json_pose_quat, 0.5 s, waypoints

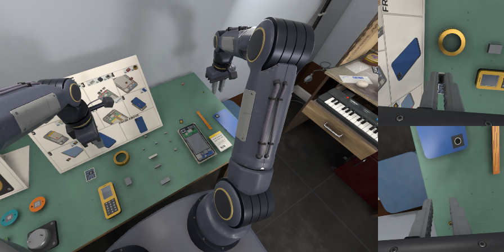R 482 -439 87, 0 0 -100, 9 100 0, 22. L 440 75 125, -1 0 -100, -100 0 1, 7. Base. Camera 35 -37 638, 50 -29 -82, -50 -87 0
{"right": {"position": [0.482, -0.439, 0.087], "rotation": [0.000, -0.046, -0.999, -0.002], "gripper": 0.022}, "left": {"position": [0.440, 0.075, 0.125], "rotation": [0.003, 0.708, -0.706, -0.003], "gripper": 0.007}, "base": [0.000, 0.000, 0.000]}

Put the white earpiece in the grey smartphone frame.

{"right": {"position": [0.570, -0.432, 0.050], "rotation": [0.000, -0.002, -1.000, -0.001], "gripper": 0.032}, "left": {"position": [0.424, -0.068, 0.106], "rotation": [0.005, 0.708, -0.706, 0.000]}}
